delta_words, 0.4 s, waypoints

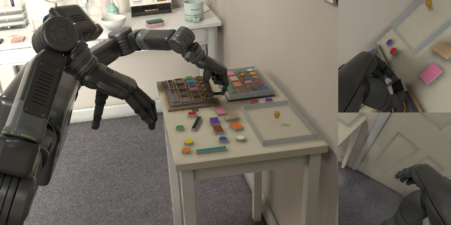R -131 421 836, 0 100 0, 100 0 2, 96, tips 15 -12 123, 21 106 124, 4 106 125, -13 107 122, -28 104 102. L 116 634 1437, 3 100 0, -100 3 0, 11, tips 15 -28 124, 15 -65 125, 7 -43 66, -9 -40 58, -21 -40 53. Base. Camera 684, -4 44 90, 100 8 0

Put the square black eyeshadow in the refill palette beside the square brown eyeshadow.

R right 1 L left 67 down 5 away 18 ccw 7 close 11t500491498i501507498m500499497r499498498l500500499 B500500500
